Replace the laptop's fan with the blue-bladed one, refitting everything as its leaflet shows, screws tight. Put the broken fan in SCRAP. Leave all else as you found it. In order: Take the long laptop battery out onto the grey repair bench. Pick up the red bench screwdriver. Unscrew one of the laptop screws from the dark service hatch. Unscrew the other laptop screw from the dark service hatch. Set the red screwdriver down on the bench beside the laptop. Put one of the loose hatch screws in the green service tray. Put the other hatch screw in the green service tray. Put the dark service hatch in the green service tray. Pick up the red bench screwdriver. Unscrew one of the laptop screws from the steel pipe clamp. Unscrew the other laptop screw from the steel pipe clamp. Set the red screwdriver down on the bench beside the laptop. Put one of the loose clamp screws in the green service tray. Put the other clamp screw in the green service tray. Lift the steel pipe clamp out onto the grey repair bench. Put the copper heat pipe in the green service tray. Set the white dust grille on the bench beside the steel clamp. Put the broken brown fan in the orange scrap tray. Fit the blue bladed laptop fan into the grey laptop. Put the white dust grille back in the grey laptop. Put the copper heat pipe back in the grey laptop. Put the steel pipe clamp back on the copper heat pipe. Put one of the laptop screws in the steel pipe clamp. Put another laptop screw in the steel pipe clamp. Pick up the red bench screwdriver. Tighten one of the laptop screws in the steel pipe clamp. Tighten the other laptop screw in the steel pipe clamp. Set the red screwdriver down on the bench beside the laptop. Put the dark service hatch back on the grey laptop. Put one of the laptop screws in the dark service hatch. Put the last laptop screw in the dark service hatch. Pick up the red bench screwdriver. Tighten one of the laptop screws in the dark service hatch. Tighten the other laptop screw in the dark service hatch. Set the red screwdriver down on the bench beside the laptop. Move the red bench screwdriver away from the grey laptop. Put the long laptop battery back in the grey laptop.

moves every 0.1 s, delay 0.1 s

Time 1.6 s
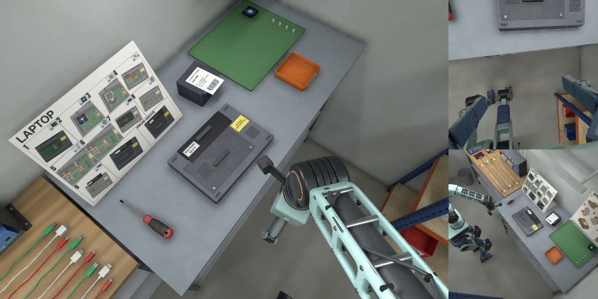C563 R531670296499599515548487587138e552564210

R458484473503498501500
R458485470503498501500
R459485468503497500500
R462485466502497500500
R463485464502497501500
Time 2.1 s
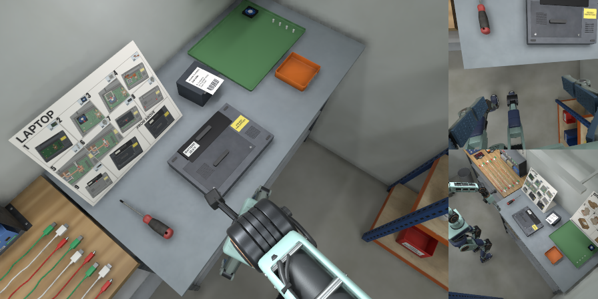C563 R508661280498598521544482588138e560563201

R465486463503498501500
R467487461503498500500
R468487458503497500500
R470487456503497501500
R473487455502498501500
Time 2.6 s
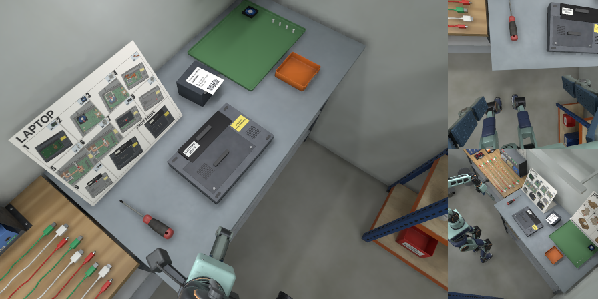C563 R490653258496596528540476589138e565562197

R475487455502498500500
R476488454503497500500
R477488453503497501500
R478488453502498501500
R478488453502498500500
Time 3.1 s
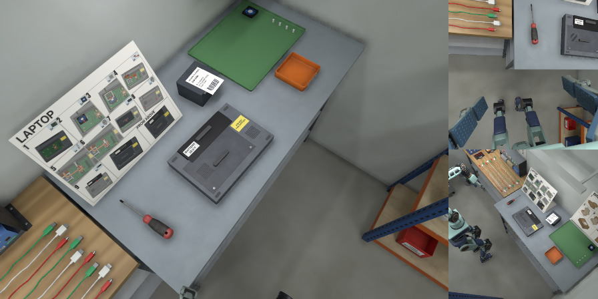C563 R476646233494594533537471589138e566562195

R479490456502498500500
R482491461502498500500
R487493472501498500500
R492496484
R496498492500499500500
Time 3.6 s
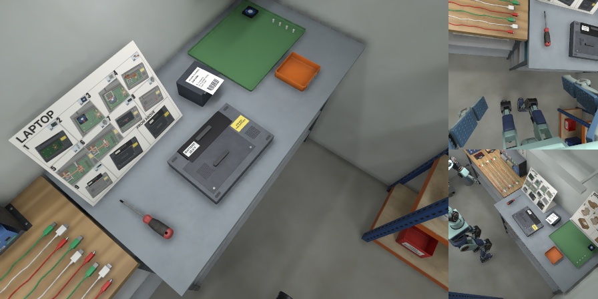C563 R467641213493593537534467588138e559563194

hold
hold
hold
hold
hold
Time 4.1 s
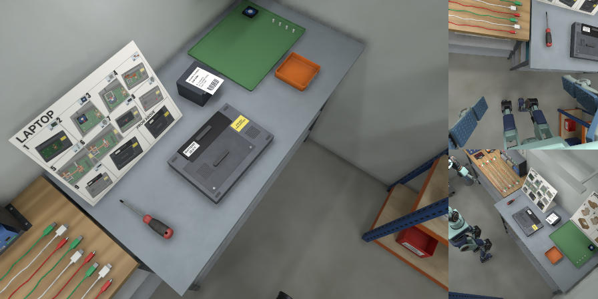C563 R467641212493593537533467589138e558563194

B500499500
B501497500
B503494499
B504490499
B505487499
B506484499
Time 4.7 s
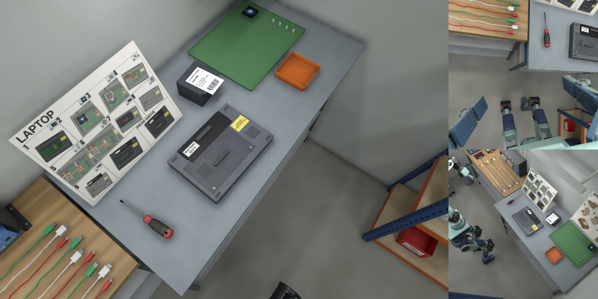C563 R467641215493593537533467588138e559563196

B508482498
B509478498
B510476498
B510474498
B511471497
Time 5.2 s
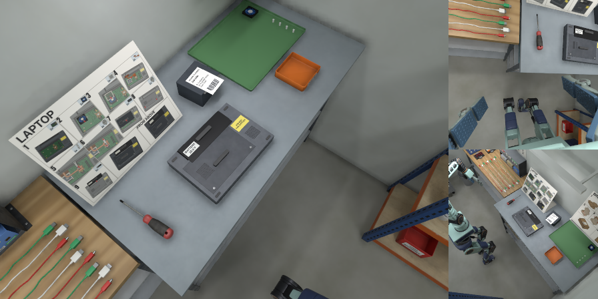C563 R470641228493593537534467588138e561563208

B512469497
B513467497
B514466497
B514464496
B515462496
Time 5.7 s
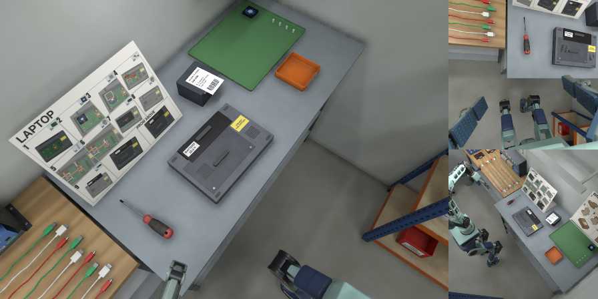C563 R474641247494593537535467588138e565563226

B515462497
B516461497
B515461496
B515461496
B516461496
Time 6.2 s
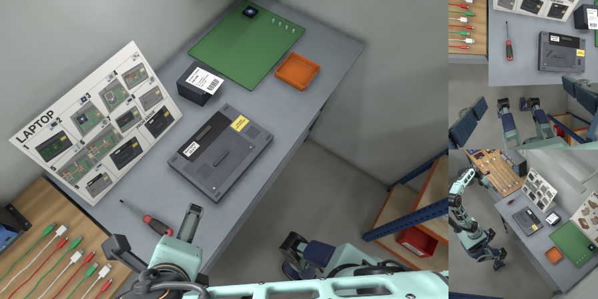C563 R480641271494593537536468587138e571563248

B516461497
B515461497
B515462497
B515463496
B514465496
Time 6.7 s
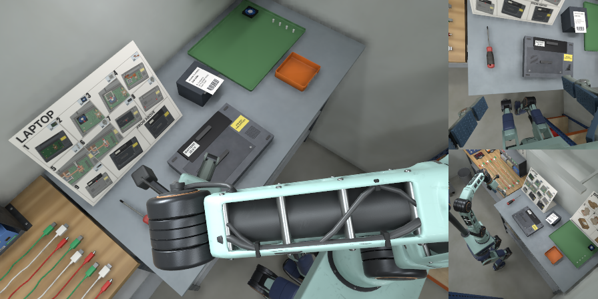C563 R486641294495593537537468587138e576563270

B513467497
B512469497
B512471497
B511472498
B510474498
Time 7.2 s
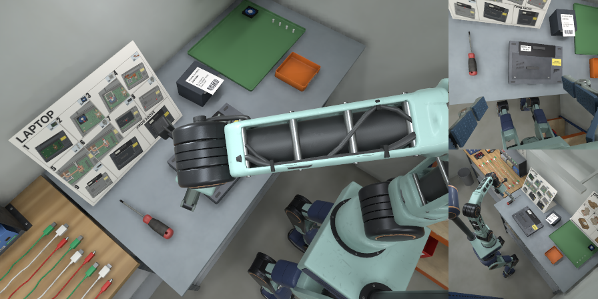C563 R491641314495593537538468586138e581563288

B509477498
B508481498
B507484498
B505486499
B504489499
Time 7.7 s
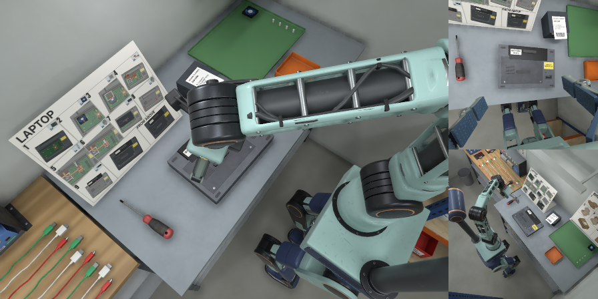C563 R495641326495593537539468586138e585563301

B503492499
B502495499
hold
hold
hold
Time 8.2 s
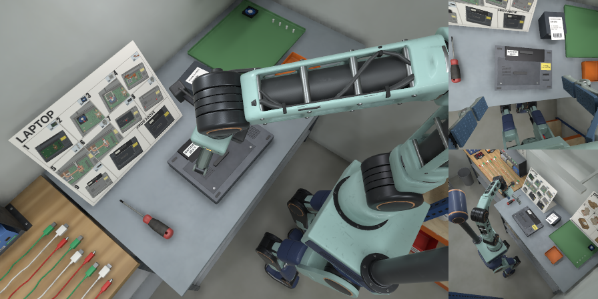C563 R496641329495593537539468586138e586563305

hold
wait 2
B500496500
B500490500
B501484500
B502479500
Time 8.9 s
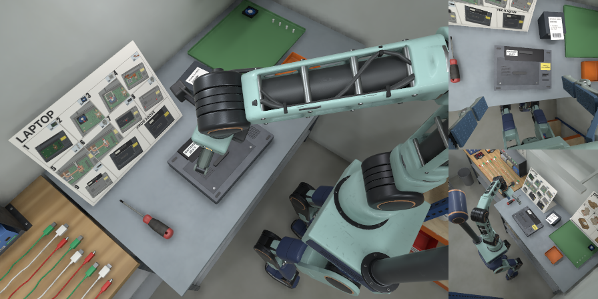C563 R497641330495593537539467586138e587563306

B502474500
B501470500
B501467500
B502465501
B502465501
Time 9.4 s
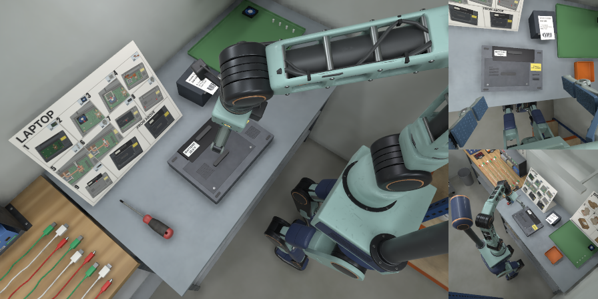C563 R505641342495593537539467586138e595563318

B502465500
B502466500
B502469500
B501472500
B501476500
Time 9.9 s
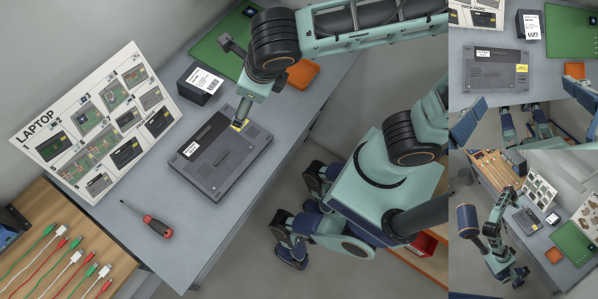C563 R516641358495593537539468586138e606563334

B501481500
B501487500
B500493500
hold
hold
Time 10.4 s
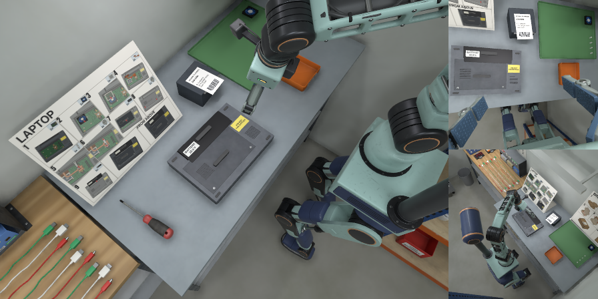C563 R521641365495593537539468586138e611563341

hold
hold
hold
R495507501499496499460
R490515502498491498460
